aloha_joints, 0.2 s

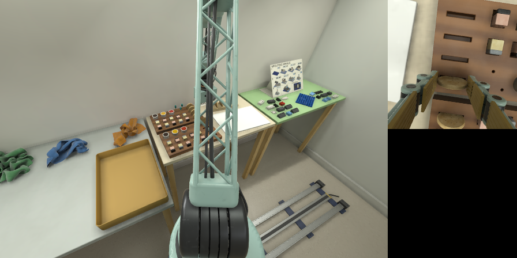R joints 68 40 111 0 29 -28, 302 -663 68, 0 0 -100, 64 77 0, 60. Torso joints 102. Base. Camera 15 134 738, 31 -68 -67, -91 -41 0
[1.182, 0.699, 1.944, 0.001, 0.498, -0.492, 0.34, 0.102, 0.000, 0.000, 0.000]

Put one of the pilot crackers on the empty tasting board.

[1.182, 0.708, 1.947, 0.001, 0.486, -0.492, 0.34, 0.102, 0.000, 0.000, 0.000]
